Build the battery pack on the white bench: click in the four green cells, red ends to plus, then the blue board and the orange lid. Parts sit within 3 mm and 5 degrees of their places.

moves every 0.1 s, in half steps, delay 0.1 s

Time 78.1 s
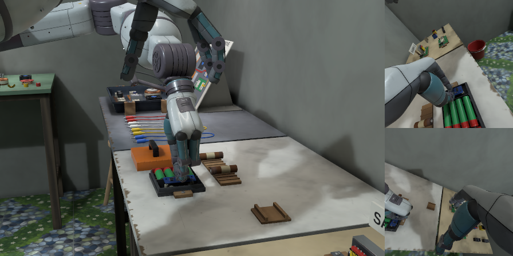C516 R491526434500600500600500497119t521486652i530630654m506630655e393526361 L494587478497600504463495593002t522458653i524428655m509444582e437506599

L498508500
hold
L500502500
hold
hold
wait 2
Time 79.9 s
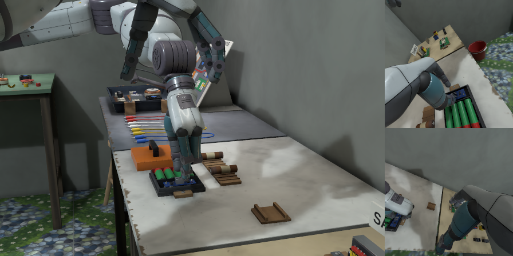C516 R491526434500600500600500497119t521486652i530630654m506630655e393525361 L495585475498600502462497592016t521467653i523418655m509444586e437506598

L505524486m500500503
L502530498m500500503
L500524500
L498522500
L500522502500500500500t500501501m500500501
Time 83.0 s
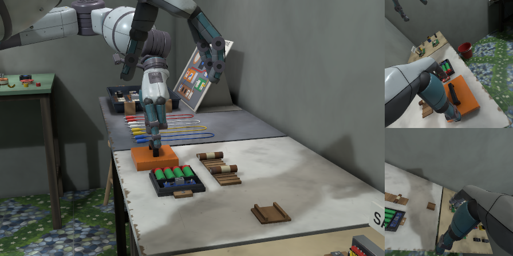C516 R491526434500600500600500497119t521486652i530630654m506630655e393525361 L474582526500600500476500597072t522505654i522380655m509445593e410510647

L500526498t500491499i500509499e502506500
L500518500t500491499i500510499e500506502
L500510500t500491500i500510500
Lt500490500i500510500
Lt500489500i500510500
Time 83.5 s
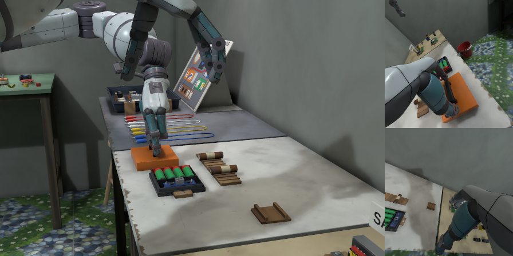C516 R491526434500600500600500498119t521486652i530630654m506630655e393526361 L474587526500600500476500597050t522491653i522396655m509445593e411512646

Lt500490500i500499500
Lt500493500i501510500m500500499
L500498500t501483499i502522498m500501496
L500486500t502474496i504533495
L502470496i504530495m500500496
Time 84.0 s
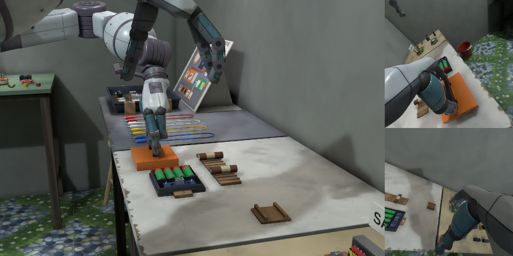C516 R491526434500600500600500497119t521486652i530630654m506630655e393526361 L474587526500600500476500597043t522486654i521400655m509446590e411512646

L509450478t501469495i504532494m500500496
L520440455m500500496e526466463
L533452425m500500496e546468440
L540476400e562478415
L543496390t502469495m500500496e566492407
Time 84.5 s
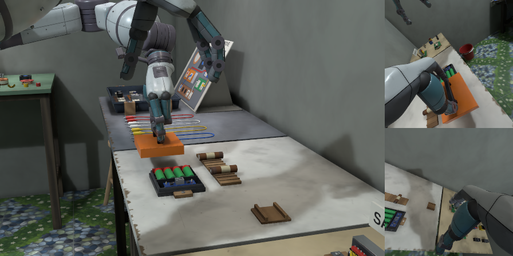C516 R491526434500600500600500497119t521486652i530630654m506630655e393526361 L479575515500600500476500597043t521486653i521400655m509446584e416507639

L547500390e564496401
L544502396m500499497e556498404
L538504406498502498500e546500414
L525516437e530510443
L513522469
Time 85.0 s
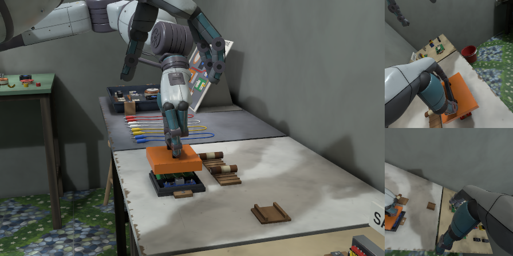C516 R491526434500600500600500497119t521486652i530630654m506630655e393526362 L490576489499600500477500597043t521486653i521400655m509445580e431506615

L504518494
hold
hold
hold
hold
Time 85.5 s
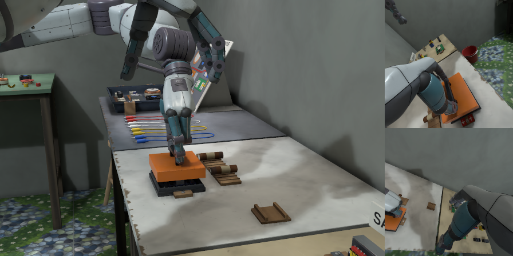C516 R491526434500600500600500497119t521486652i530630654m506630655e393526362 L491578487500600500477500597043t521486653i521400655m509445580e433507611

hold
hold
L500500500
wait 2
L500504500
L500510500500498500500
L500516500
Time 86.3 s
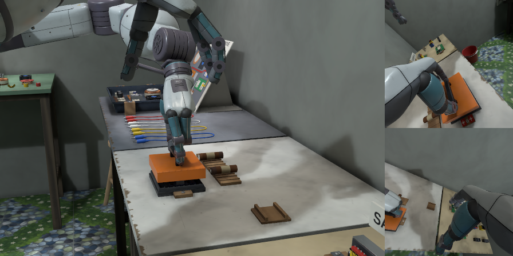C516 R491526434500600500600500497119t521486652i530630654m506630655e393526361 L491579487500600500477500597043t521486653i521400655m509445580e433508611

L498520500
L498520500
L500518500
L500518500
L500522500
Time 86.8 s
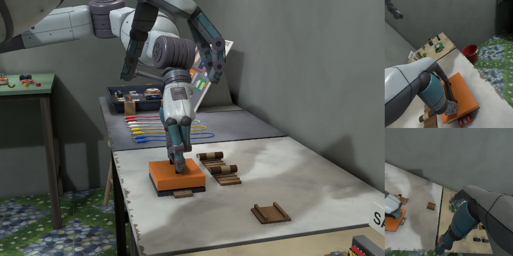C516 R491526434500600500600500497119t521486652i530630654m506630655e393526361 L491583487500600500476500597043t521486653i521400655m509445580e433510611

L500524500e502502496
L500530500e504506494
L500530500
hold
hold
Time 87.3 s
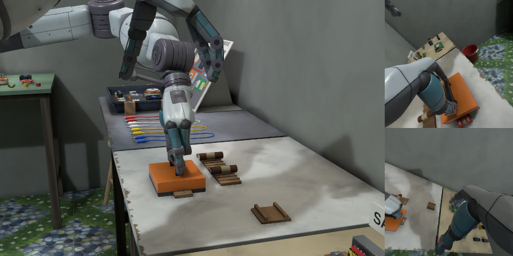C516 R490526434500600500600500497119t521486652i530630654m506630655e393526361 L490585487501600500476501597043t521486653i521401654m509445580e434510611

hold
L500516502
L502504502
L502500502
L500496502
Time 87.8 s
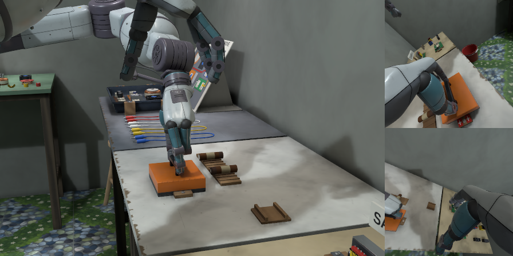C516 R491526434500600500600500497119t521486652i530630654m506630655e393526361 L491584487500600500476500597044t521487653i521401654m509445580e434510611

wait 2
Lt501484499i502516499
L500500500t500501500i500501500
Li500499500
hold
Lt500501500
Li500499500
L500488500t500505500i500496500m500500501
L500470502t500508500i500490500m500501506
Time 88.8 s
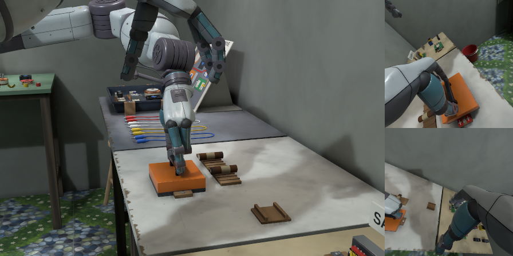C516 R491526434500600500600500497119t521486652i530630654m506630655e393526361 L490584487500600500476500597048t521489653i521398655m509445580e434510611

L498438502t500509500i500489500m500500507e494464504
L492414500t500509500i500489500m500500508e488450505
L474398501t500507500i500493500m500500507e482442511
L456398506t500503500e477446521
L446406508m500500503e473450527
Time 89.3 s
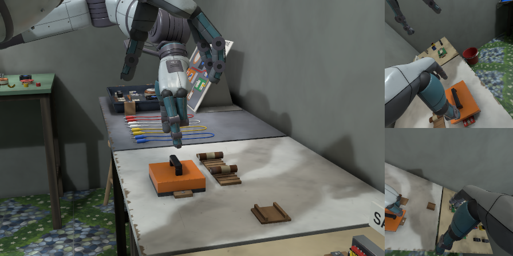C516 R491526434500600500600500497119t521486652i530630654m506630655e393526361 L487565487500600500476501597068t521502653i521382655m509446591e431501613

L444418508e473456527
L454444506e479468521
L470464505e486474509
L486484503e494490504
hold
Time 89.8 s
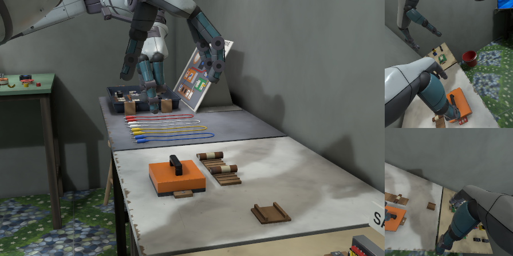C516 R491526434500600500600500497119t521486652i530630654m506630655e393526361 L476549489501600500476500597068t521502653i521382655m509445592e425491618

hold
hold
hold
hold
hold
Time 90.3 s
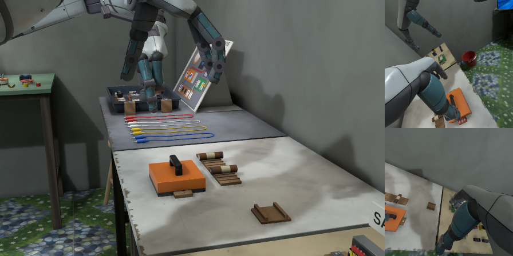C516 R491526434500600500600500497119t521486652i530630654m506630655e393526361 L476549489500600500476500597068t521502653i521382655m509445592e425491619

hold
hold
hold
hold
hold
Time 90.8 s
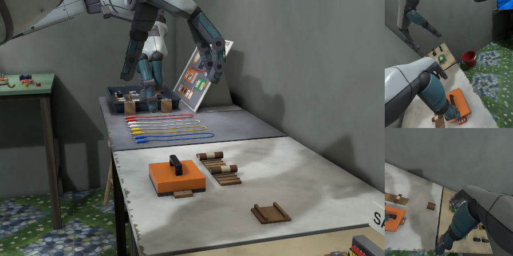C516 R491526434500600500600500497119t521486652i530630654m506630655e393526361 L476549489500600500476500597068t521502653i521382655m509445592e425491618

done
